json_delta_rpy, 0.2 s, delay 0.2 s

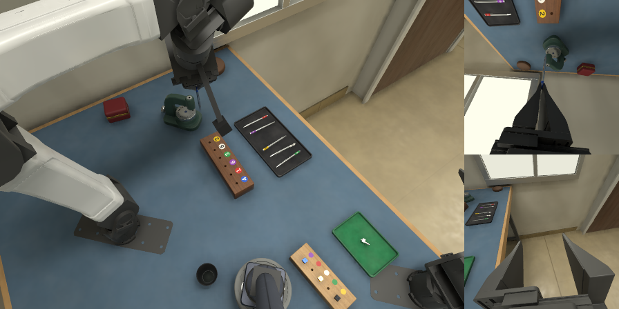R 281 -368 879, 78 52 -34, 60 -78 18, 75. L 316 189 942, 55 28 -78, -47 88 -1, 4. Camera -71 34 1349, 51 11 -85, 20 -98 -1

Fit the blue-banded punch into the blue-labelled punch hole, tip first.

{"left": {"position": {"x": -19.6, "y": -15.7, "z": -5.0}, "rotation": {"roll": -0.1, "pitch": 0.3, "yaw": -12.3}, "grip": 0.01}}
